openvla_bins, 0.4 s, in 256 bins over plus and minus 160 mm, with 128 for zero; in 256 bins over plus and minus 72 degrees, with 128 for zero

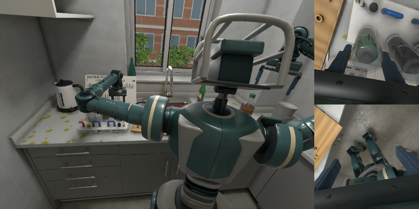R 505 -75 653, -7 86 50, 74 38 -56, 110. L -263 -2 1017, -7 86 51, -98 3 -18, 58. Base. Camera 686, 7 -86 -50

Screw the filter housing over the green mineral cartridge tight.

128 128 128 128 128 128 255 128 128 128 128 129 128 164 128 128 128
